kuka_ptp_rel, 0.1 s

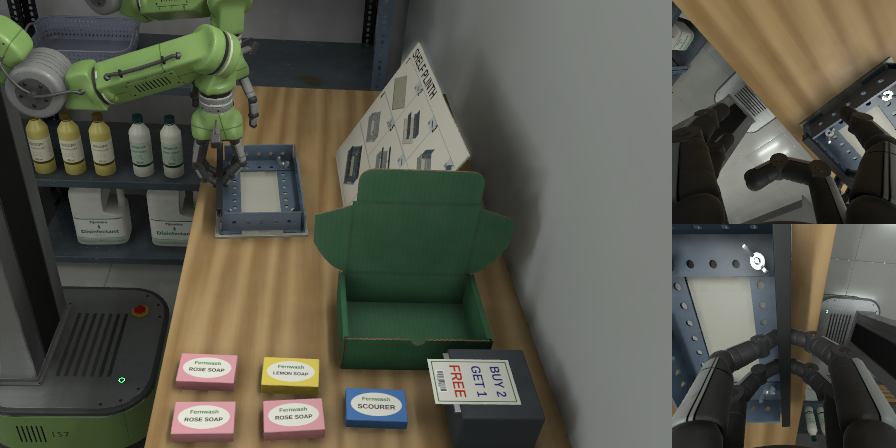R joints 0 -22 52 80 124 141 -61, 433 -202 52, 1 -1 -100, -100 -10 -1, 2, tips 18 -8 145, 18 10 145, -18 10 145, -18 -9 145. L joints -33 -11 69 48 121 146 -66, 426 -26 96, -7 5 -100, 76 -65 -9, 115, tips 19 66 147, 18 -65 147, -18 -65 147, -18 -22 98. Torso joints 830. Base. Camera 567 -1304 791, 7 79 -61, 100 -4 6

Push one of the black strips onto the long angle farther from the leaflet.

R: PTP_REL {A1 -0.02, A2 0.34, A3 -0.42, A4 -0.17, A5 0.30, A6 -0.39, A7 0.31}
R: GRIP(0.0)
L: PTP_REL {A1 0.06, A2 0.22, A3 -0.15, A4 -0.14, A5 0.06, A6 -0.06, A7 -0.01}
L: GRIP(114.8)
